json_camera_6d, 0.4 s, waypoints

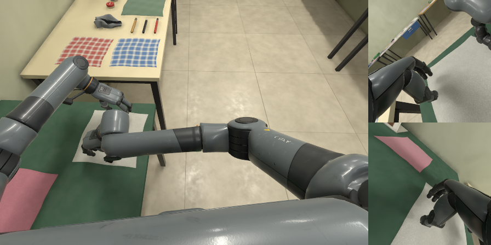R -302 110 647, -3 52 85, -100 -9 3, 52, tips 17 13 124, 27 81 125, 6 81 125, -13 40 67. L -276 -46 739, 4 52 85, -100 -6 8, 44, tips 17 -19 123, 27 -80 125, 6 -80 124, -13 -40 65. Base. Head -6 58. Camera 660, 0 -53 -85
{"right": {"position": [-0.302, 0.110, 0.647], "rotation": [-0.094, 0.849, -0.520, -0.995, -0.094, 0.027], "gripper": 0.052, "thumb": [0.017, 0.013, 0.124], "index": [0.027, 0.081, 0.125], "middle": [0.006, 0.081, 0.125], "ring": [-0.013, 0.040, 0.067]}, "left": {"position": [-0.276, -0.046, 0.739], "rotation": [-0.087, 0.852, -0.517, -0.996, -0.055, 0.076], "gripper": 0.044, "thumb": [0.017, -0.019, 0.123], "index": [0.027, -0.080, 0.125], "middle": [0.006, -0.080, 0.124], "ring": [-0.013, -0.040, 0.065]}, "base": [0.000, 0.000, 0.000], "head": [-0.099, 1.018]}

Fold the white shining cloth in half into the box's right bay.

{"right": {"position": [-0.303, 0.117, 0.658], "rotation": [-0.094, 0.850, -0.519, -0.995, -0.095, 0.025], "gripper": 0.052, "thumb": [0.017, 0.013, 0.123], "index": [0.027, 0.081, 0.125], "middle": [0.006, 0.081, 0.125], "ring": [-0.013, 0.040, 0.066]}, "left": {"position": [-0.276, -0.039, 0.751], "rotation": [-0.087, 0.852, -0.516, -0.996, -0.056, 0.075], "gripper": 0.052, "thumb": [0.017, -0.012, 0.124], "index": [0.027, -0.081, 0.125], "middle": [0.006, -0.081, 0.125], "ring": [-0.013, -0.040, 0.067]}, "base": [0.000, 0.000, 0.000], "head": [-0.096, 1.018]}
